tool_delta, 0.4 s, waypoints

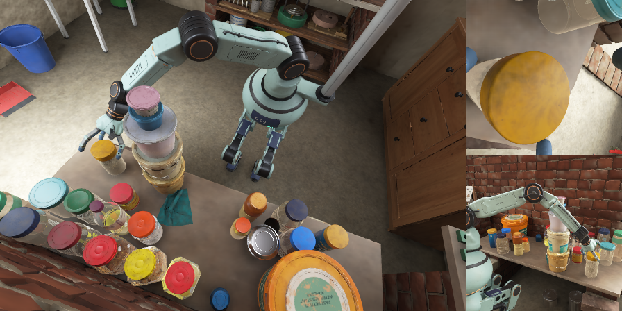R -431 790 460, -45 74 -49, -89 -33 32, 128, tips 0 -72 147, 62 36 146, -63 36 147. Base. Camera 977, 11 86 50, 99 -13 0

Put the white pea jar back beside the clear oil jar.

R497499523499500498501t500500500i500500500m500500500 B500500500
